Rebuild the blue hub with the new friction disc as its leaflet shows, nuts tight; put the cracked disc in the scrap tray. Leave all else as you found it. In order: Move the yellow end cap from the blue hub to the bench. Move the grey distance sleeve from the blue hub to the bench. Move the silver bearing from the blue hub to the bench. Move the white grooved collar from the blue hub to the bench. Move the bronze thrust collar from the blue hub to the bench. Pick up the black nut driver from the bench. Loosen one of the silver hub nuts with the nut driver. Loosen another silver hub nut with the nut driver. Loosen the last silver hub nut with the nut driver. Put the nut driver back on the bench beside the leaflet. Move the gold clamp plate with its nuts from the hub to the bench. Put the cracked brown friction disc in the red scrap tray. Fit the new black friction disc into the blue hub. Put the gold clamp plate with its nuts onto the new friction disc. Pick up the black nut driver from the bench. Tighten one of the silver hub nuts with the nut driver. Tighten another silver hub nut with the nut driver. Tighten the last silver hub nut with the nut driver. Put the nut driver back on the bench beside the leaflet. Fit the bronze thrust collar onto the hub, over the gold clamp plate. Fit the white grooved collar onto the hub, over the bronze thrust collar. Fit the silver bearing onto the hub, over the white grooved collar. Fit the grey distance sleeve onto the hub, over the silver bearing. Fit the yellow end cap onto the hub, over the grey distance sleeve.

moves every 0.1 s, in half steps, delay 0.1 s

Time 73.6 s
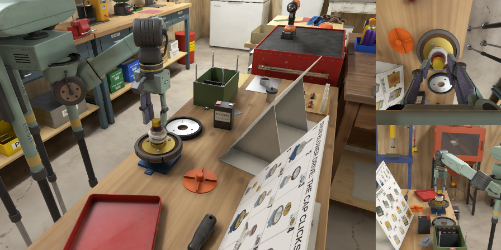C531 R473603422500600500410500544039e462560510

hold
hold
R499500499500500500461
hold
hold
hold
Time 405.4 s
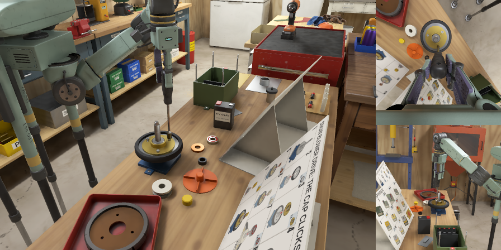C531 R482574429499600501469499595031e461555505

R499508499500556500500e503504500
R500508497500556503500e504504498
R498508496500556503500e503502497
R498508496500556503500e501502499
R501508496499554501500e503504500
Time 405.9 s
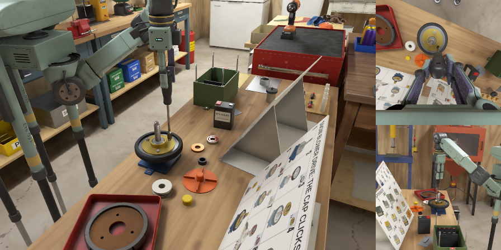C531 R481574428500600502514498599031e461554505

R503508497499554501500e503506503
R503508497499556501500e503506500
R501508499499556501500e503506503
R501508499499556501500e503506503
R503508500499556501500e503506503
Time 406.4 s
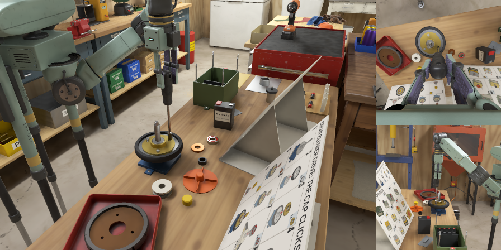C531 R481574428501600502563498578031e461554504

R501508501500556503500e502506504
R501508501500550500500e502504504
R501508501500532500500e500504503
hold
hold
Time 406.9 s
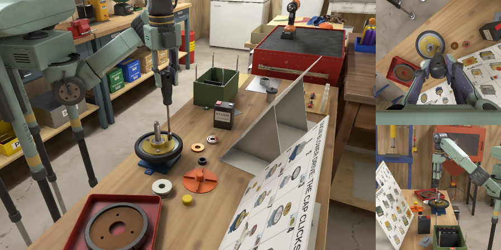C531 R481574428501600501588499548031e461555505

hold
R497498503
R494490503501494501500e489482503
R494490500501456501500e476464505
R499494499501412499500
R501498499500392497500
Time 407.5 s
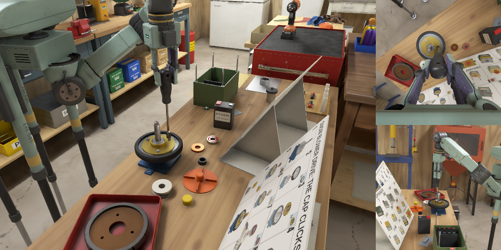C531 R481573428500600502581499559031e459551505

R504498498499388499500e483480504
R503498500500390500500e500500497
R503500500500388500500e503504497
R503500500500388500500e500500500
R503498500500390500500e501500501
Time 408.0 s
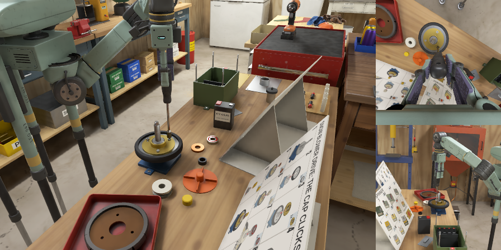C531 R481572428499600501490498600031e455546506

R501500501500388500500e500500503
R501500501500390500500e499502504
R501500501500390500500e499500504
R501500501500388500500e499500504
R500500503500388500500e497500506
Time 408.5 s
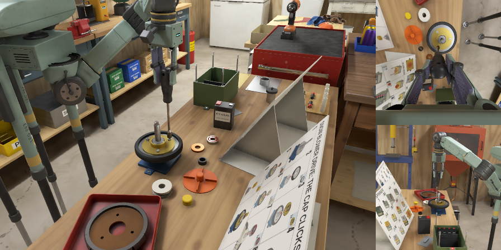C531 R482572428499600500409499542031e455546507

R500500503500388500500e496500504
R500498503501388499500e497500503
R500498503501390499500e499500504
R497500503500386500500e499500504
R497500503500388500500e499500504
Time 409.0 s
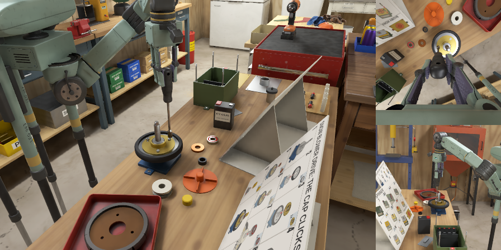C531 R482572429500600499413499451031e454546508

R499500501500388500500e499500501
R499500501500398500500e500502500
R499508501500436500500e506510503
R500516500500476500500e513518504
R499512499e511514502
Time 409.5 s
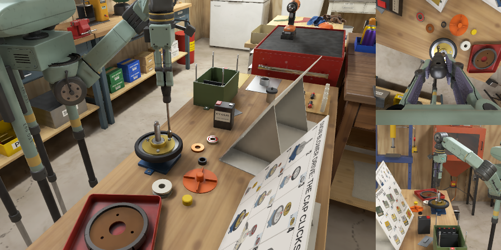C531 R481573429501600499495499400031e454547509

hold
hold
hold
R501508499500522503500
R503508497500544503500
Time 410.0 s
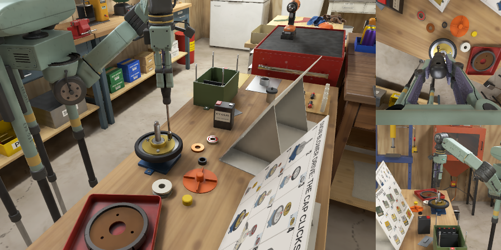C531 R481574429501600499495499400031e455548509

R501508499501554501500
R501508499501556501500
R501508501500556500500
R501508501500556500500
R503508500501554501500
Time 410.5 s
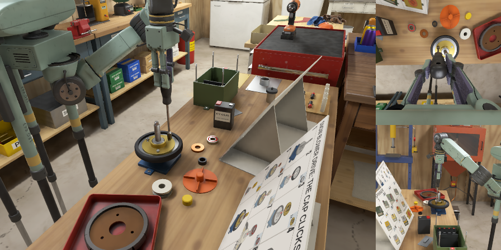C531 R481574429501600498448499414031e460554507

R501508499501554501500e508512494
R501508499500556500500e500504503
R500506500500556500500e500500500
R501508499500554500500e501502499
R500508497500556500500e501502499
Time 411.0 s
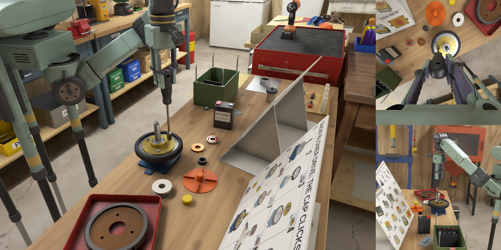C531 R481574428500600499414499449031e462556506

R500508497500556500500e501500499
R501508496500554500500e501500499
R503508497500554500500e501502499
R503506497500554500500e501504501
R503506500499554501500e500502503
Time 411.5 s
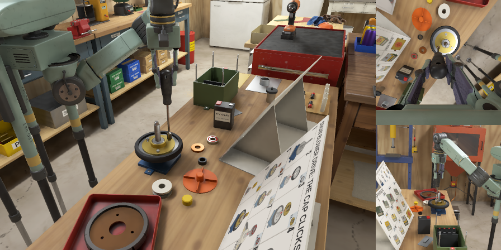C531 R481574428499600500400499497031e462556505

R501500501499554501500e499498501
R501500501499554499500e499498501
R500500500500554500500e499498501
R500500500500554500500e499496499
R499498501501554499500e499498501
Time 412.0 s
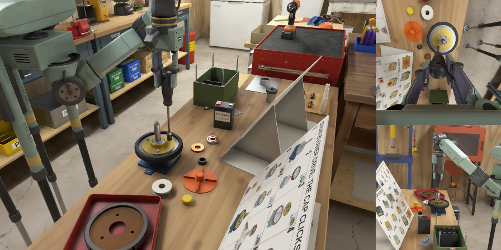C531 R482575428498600500411498545031e462556505

R497498503499554499500e499498501
R497498503500556500500e499498501
R497500500501556499500e499498499
R497500500503552500500e500498497
R497500500503540500500
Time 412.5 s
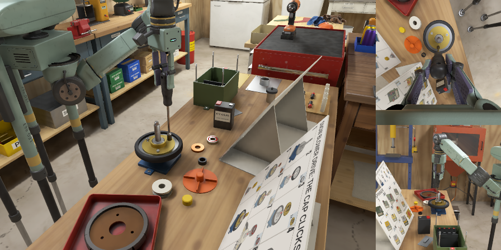C531 R481575428499600500442500582031e461555506

R497500500501530501500e500498497
R497500500501524501500
R499500499501522501500
R500500500501522501500e501500496
R500500500501522501500
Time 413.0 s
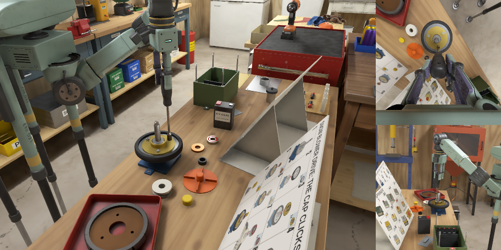C531 R481575428499600501462499593031e462556505

R499500501500522500500e499496499
R500500500500522500500
R499500499501522501500
R499500499501522501500e501500496
R500500500500522500500
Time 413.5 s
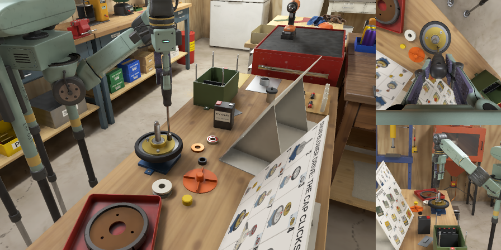C531 R481575428499600501478499597031e462555505

R500500500500524500500
R500500500500526500500e501500499
R500500500500504500500e500500500
R500500500500494500500e501502499
Re501502499
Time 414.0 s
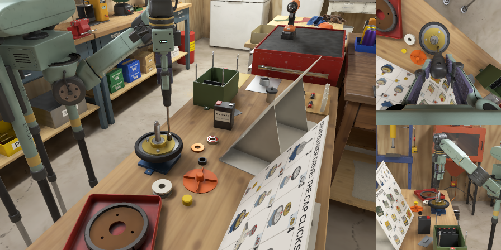C531 R481575428499600501488499599031e461555505

R500500500500498500500
hold
R500498500500498500500
R500488500
R497470503e484474499
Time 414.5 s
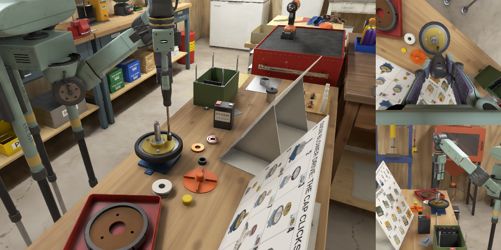C531 R481575428499600501486499599031e461555505

R497468506499472499500e471460506
R499482504499426499500e464456513
R497498506499400501500e468466514
R495500506499392501500e479482514
R491498510500394500500e489496515
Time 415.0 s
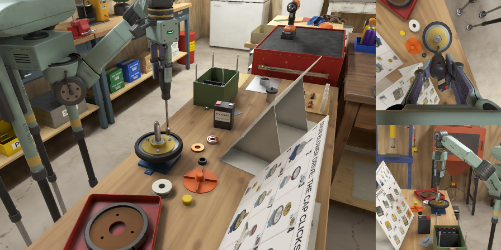C531 R480570429499600500436499577031e455546507

R486498512500392500500e491498516
R484500512500392500500e491498519
R479500511501392501500e491500516
R476500508500392503500e492500515
R475498504499394501500e491500513
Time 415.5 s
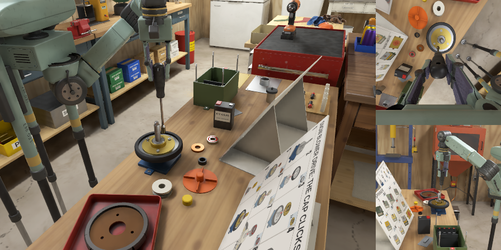C531 R476570432499600499401499487031e452546511

R473498503500390500500e493498510
R473500500501392501500e496498504
R476500494501392501500e500498500
R477500490500392500500e501500496
R478498488499394501500e503500494
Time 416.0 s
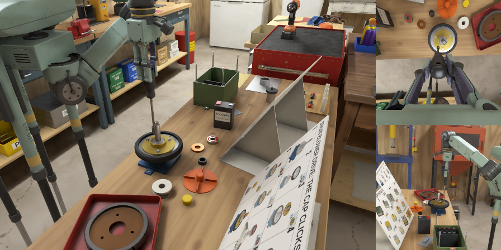C531 R469570432501600499460499409031e450545514

R481498488500394503500e505500491
R485500487500392503500e508500488
R489500488500390500500e508500488
R492500490500392500500e505500491
R494498495500390500500e504500493
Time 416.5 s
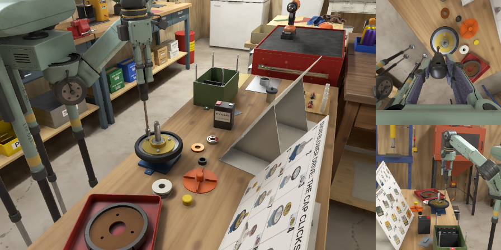C531 R465570428501600499555498417031e451545511

R497500497501418501500e503500494
R499500499500464500500
R500500500500490500500
R500498500
hold
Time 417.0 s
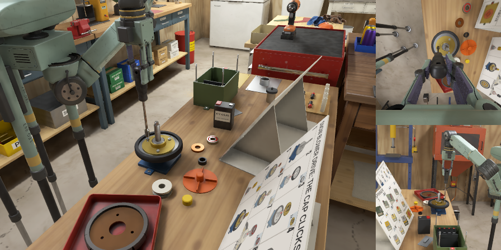C531 R464570428502600500587499451031e452545510

R500500500500488500500e503504500
R499502501499468501500e503504500
R500504503499460501500e500502503
R501506501501462501500e499500501
R500510500501474501500
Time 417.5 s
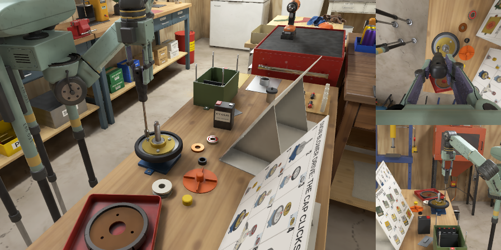C531 R464571428501600500596499472031e452545510

R499514499500488500500
R500512500
hold
hold
R503506500500550500500e532534491
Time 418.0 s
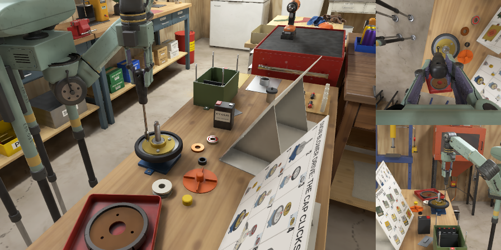C531 R464573428501600500598499481031e451545511

R503506500500600500500
R504506498500620500500
R503506497500618500500e530536484
R501506496500618500500e510514495
R501506496499618501500e503506500
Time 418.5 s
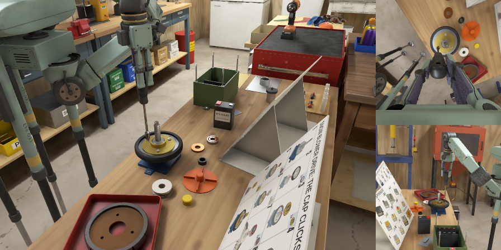C531 R464573428501600500546499411031e461555507

R501506496499622501500e503506500
R500506497499622501500e503504500
R500506497499618501500e503504500
R500506497499620501500e504504498
R497506497500620500500e503504497
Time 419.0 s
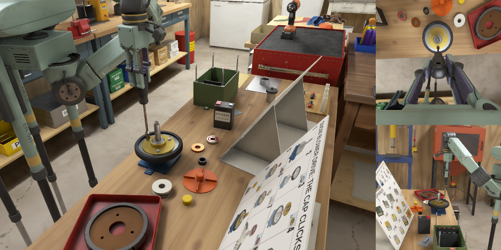C531 R464573427500600499441499419031e461556507

R497506497500620500500e501502499
R499506499500622500500e500500500
R499506499500620503500e500500500
R497506500501620501500e500500500
R497506500500620500500e500500500
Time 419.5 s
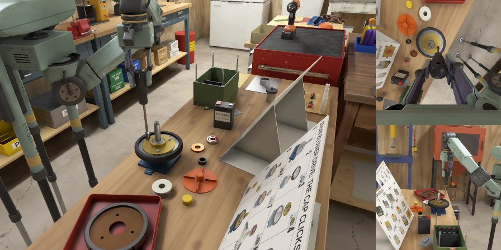C531 R464573427499600499401499516031e461555506

R499506501500622500500e500500503
R499506501501618501500e499500501
R499506501501618501500e499500501
R499506501500618500500e500502503
R500506503500620500500e499500504
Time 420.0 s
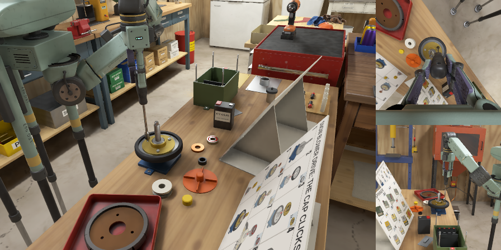C531 R463573427499600500471500596031e461555506

R500506503500620500500e499500504
R501506501500620500500e500502503
R503506503500620500500e500502503
R503506503500622500500e500504503
R501506501500612500500e499502504
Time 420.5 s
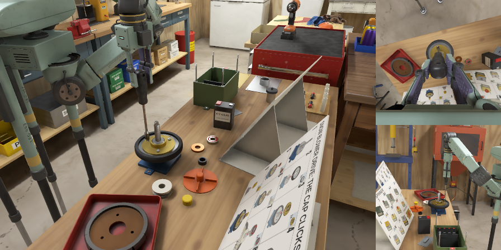C531 R463573428500600501573500568031e460555507

R501498501500564500500
R500492500500510500500e489484503
R499490499500450500500e469462513
R499494499500406500500e460452515
R498498496500386500500e468464512
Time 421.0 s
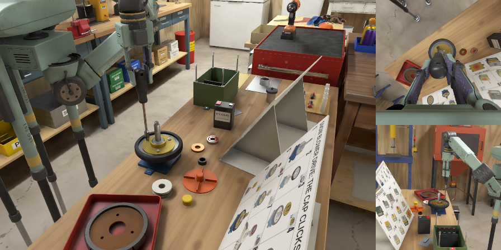C531 R463572428500600501581499559031e457551508

R500500497500384500500e480478504
R500500497500384500500e492490500
R500498497500384500500e499498499
R500498497500382500500e501500499
R501500499500384500500e501502499
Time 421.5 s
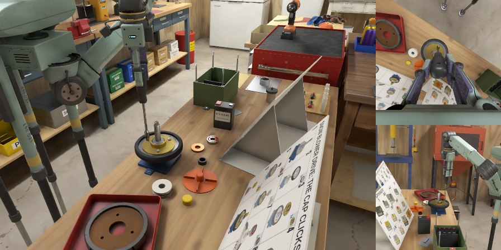C531 R463571427499600501484499599031e452545509

R503500497500384500500e501502499
R503500497500384500500e501500499
R501500499500382500500e500500500
R503500500500384500500e501500501
R504498501500384500500e501500501
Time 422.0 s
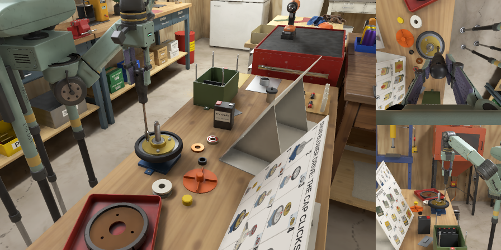C531 R464572427499600500405499532031e452545509

R504498501500380500500e499500501
R501500501500382500500e499500501
R501500501500384500500e499500501
R501500501500386500500e499500501
R502500504501382501500e499500501
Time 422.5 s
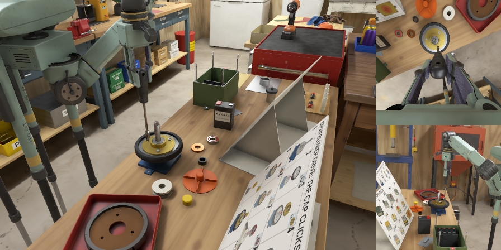C531 R464572427500600499428499431031e452545510

R500498503501382501500e497500503
R500498503500386500500e497500503
R500500503500384500500e500500503
R499500504500384500500e500500503
R497500503501380501500e500500500
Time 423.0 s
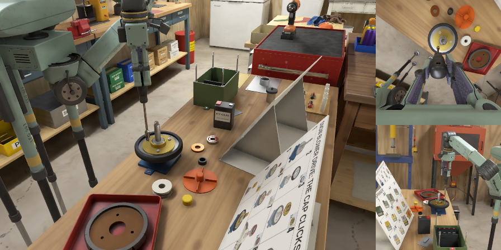C531 R465572428500600499529499404031e452545511

R496500502501382501500e500500497
R497500500501384501500e501500499
R497500500501392499500e501500499
R497506500500434500500
R499514501500474500500e502506504
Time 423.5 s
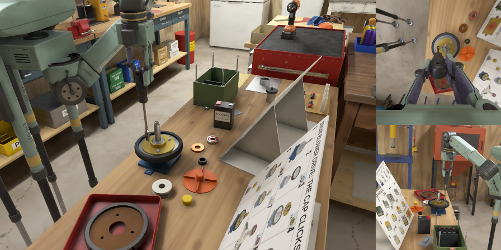C531 R464572428501600500597499476031e452545511

R500510500
hold
R501506499
hold
R501506501500510500500
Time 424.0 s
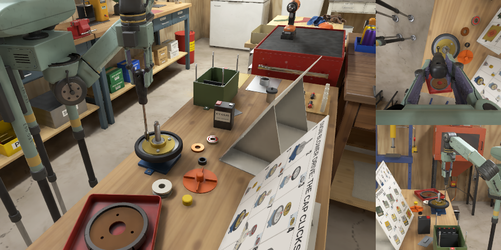C531 R464573428501600500598499481031e452546511

R503506500500550500500
R504506498500594500500e547552483
R504506498500616500500
R504506498499620501500e532538486
R504506498499620501500e511516497
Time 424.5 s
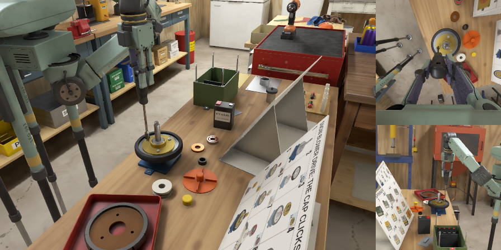C531 R464573428501600500564499423031e460554508

R503506497499620501500e503506500
R501506496500622500500e503506500
R501506496500622500500e503504500
R500506497499620501500e503504500
R500506497499620501500e503504500
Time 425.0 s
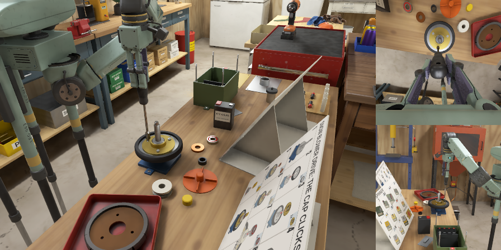C531 R465573427500600499460499408031e461556507

R498506496499620501500e501502499
R498506496499620501500e501502499
R497506497499622501500e501502499
R496506499499620501500e503504500
R497506500499618501500e501502501
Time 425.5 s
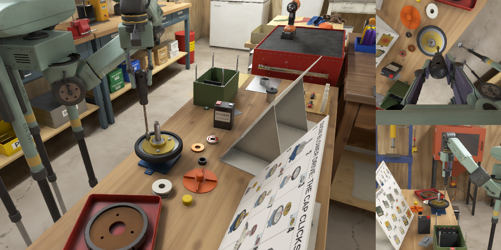C531 R464573427500600499400500496031e461556506

R497506500501620501500e500500500
R497506500501620501500e500500500
R499506501501622501500e499500501
R499506501501620501500e499500504
R499506504500620500500e499500504
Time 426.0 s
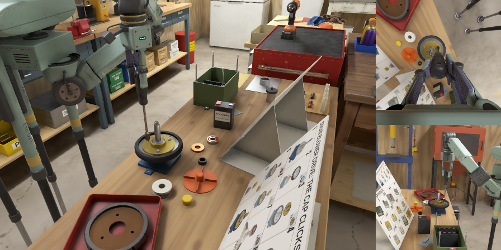C531 R463573427499600500451500587031e461555506

R499506504500622500500e499500504
R500506503501618501500e499502504
R501506501501620501500e499500501
R503506503500620500500e499502504
R503506503500622500500e500504506
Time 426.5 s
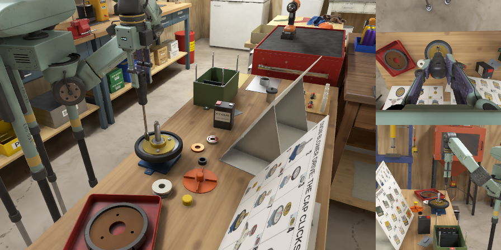C531 R463573427500600501547499588031e460555507

R503506503500614500500e500502506
R501498501500564500500
R501492501500508500500e489486503
R500490500500448500500e468462512
R499494499500406500500e458452516
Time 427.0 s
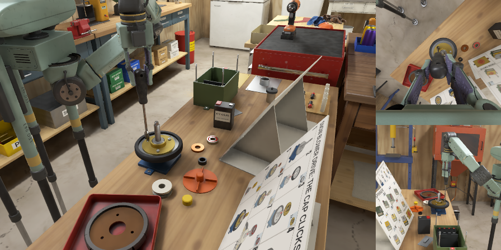C531 R464572428500600501591499542031e460554507

R497498497500386500500e472466510
R498500496500382500500e494492500
R501500496500382500500e503502497
R501500496500384500500e500500497
R500498497500384500500e499498499
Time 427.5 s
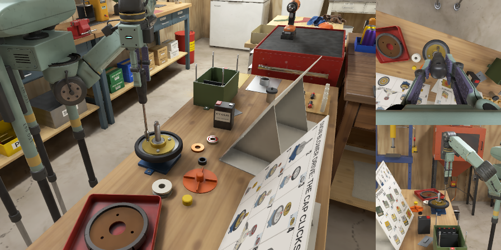C531 R463572427500600501507499600031e454547509

R501498499500384500500e490488502
R501500499500382500500e489488503
R501500499500382500500e494494503
R504500498500384500500e500500500
R504500498500382500500e500500500
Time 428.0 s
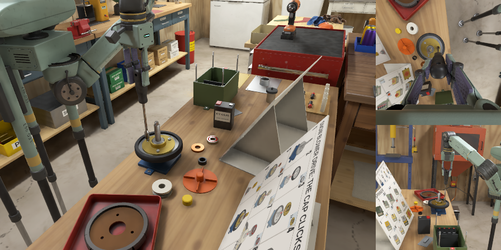C531 R463572427499600500415499553031e452545509

R503500500500382500500e500502500
R501498501500384500500e499500501
R503498503500382500500e500500503
R503500503500382500500e500500503
R503500503500384500500e497500503
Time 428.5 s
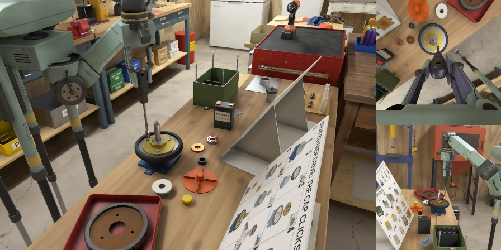C531 R464572427499600499409499458031e452545510

R500500503500382500500e497500503
R500498503501382501500e499500501
R500498503501386501500e499500501
R500500503500384500500e499500501
R499500504500382500500e500500503
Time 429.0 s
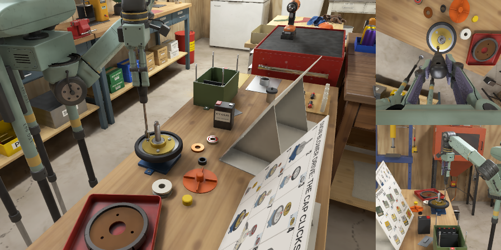C531 R465572427500600499506499400031e452545510

R497500503500382500500e500500503
R496500502501384501500e500500500
R497500500501382501500e500500497
R497500500500392500500e501500499
R497506500500434500500e501502501
